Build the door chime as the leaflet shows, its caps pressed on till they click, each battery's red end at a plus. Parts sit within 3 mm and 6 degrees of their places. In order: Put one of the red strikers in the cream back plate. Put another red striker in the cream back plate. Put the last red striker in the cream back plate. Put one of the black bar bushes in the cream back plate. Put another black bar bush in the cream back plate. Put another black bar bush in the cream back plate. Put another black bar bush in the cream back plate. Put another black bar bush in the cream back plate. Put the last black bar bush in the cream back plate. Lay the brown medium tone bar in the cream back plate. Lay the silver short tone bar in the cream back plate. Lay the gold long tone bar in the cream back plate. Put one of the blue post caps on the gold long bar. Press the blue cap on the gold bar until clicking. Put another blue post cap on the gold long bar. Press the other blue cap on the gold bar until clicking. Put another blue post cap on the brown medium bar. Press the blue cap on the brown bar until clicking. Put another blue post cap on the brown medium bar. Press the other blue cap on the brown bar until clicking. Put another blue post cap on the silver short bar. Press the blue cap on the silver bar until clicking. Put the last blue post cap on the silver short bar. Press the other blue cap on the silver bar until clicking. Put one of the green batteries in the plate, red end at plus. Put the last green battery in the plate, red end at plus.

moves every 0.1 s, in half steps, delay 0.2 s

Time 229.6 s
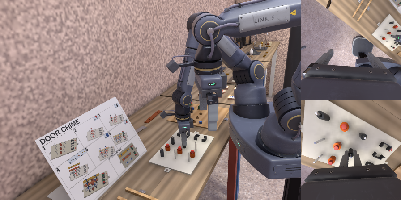C522 R525659491500600500502500600014e549527505 L531577394500600500502500600110e609508388

hold
R502486501
R502462501
R503442503
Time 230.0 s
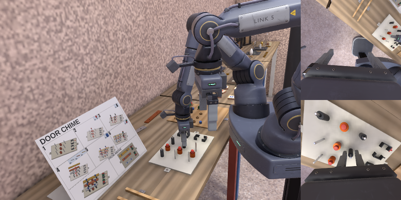C522 R525658492500600500502500600025e549527505 L531577394500600500502500600110e609508388

R502432505
R502438529500500500505
R504458566
R506478595
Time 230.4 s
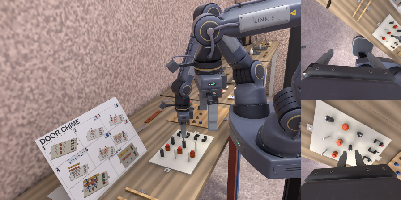C522 R525646493500600500502500600025e557519509 L531577394500600500502500600110e609508388

R506488607
R508494612
R507498614
R507500614
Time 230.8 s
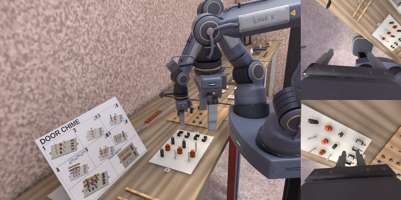C522 R526641513500600499502501600030e563515524 L531577394500600500502500600110e609508388

R506500612
R507498614
R506498612
R506500612
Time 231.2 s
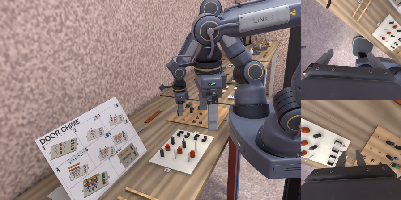C522 R528641539500600499502501600030e567515539 L531577394500600500502500600110e609508388

R506502612
R507508610
R506520605
R504532583
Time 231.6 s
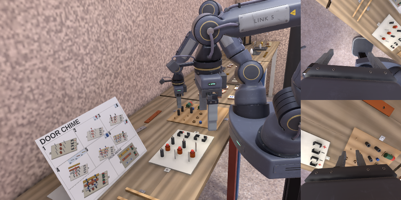C522 R529642563500600499502501600030e570517550 L531577394500600500502500600110e609508388

R504540551
R501532520
R503514503
R503502499
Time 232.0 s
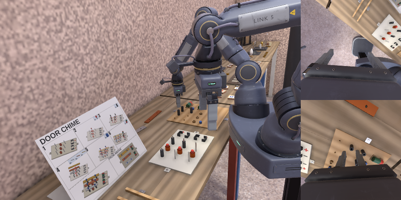C522 R529649579501600499502501600030e567524559 L531577395500600500502500600110e609508388

hold
hold
R500516500
R500532500
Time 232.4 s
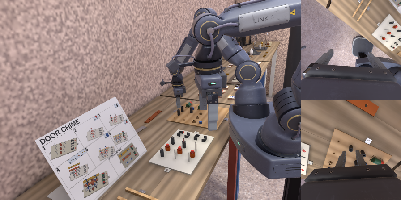C522 R529650579500600500502500600030e566525560 L531577395500600500502500600110e609508388

R500538500
R500534500
R502520501
hold
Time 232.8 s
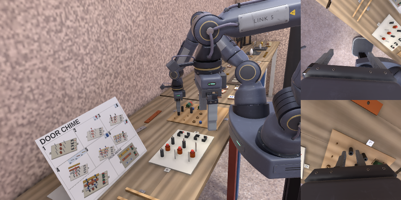C522 R529657579500600500502500600030e562529561 L531577395500600500502500600110e609508388

hold
R501498498500500500470
hold
hold
R503498499
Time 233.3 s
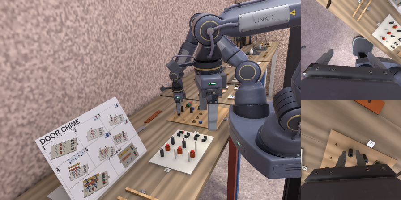C522 R529659579500600500502500600030e561531562 L531577395500600500502500600110e609508388

hold
hold
R503494499
R503476499
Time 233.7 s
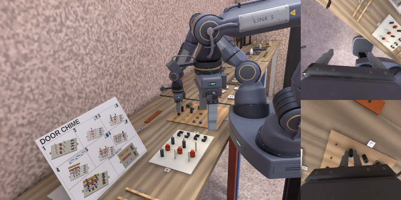C522 R529659579500600500502500600014e561531562 L531577395500600500502500600110e609508388

R502452501
R502428501
R500414494
R497428469
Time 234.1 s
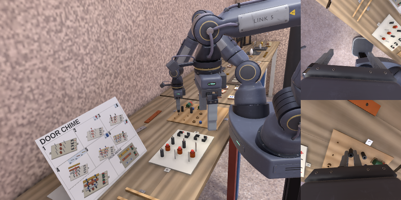C522 R529651579500600500502500600014e564527560 L531577395500600500502500600110e609508388

R492450439
R489474412
R485486394
R484494391
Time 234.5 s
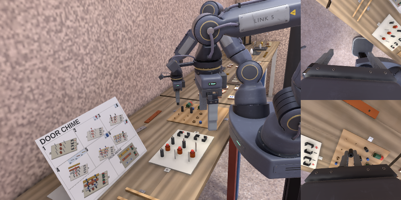C522 R527638570500600500502500600014e573518554 L531577395500600500502500600110e609508388

R486496392
R487498390
R486500387
R485500389
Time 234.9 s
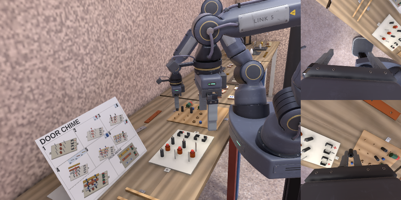C522 R524637546501600500502500600014e571515545 L531577394500600500502500600110e609508388

R486498392
R486498392
R485500389
R486500387
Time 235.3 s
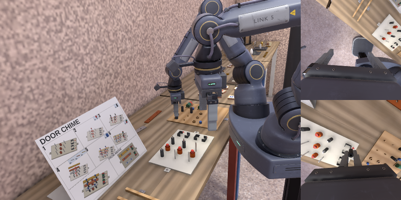C522 R520637522501600500502500600014e566515534 L531577394500600500502500600110e609508388

R485498389
R485498389
R484502391
R485508394
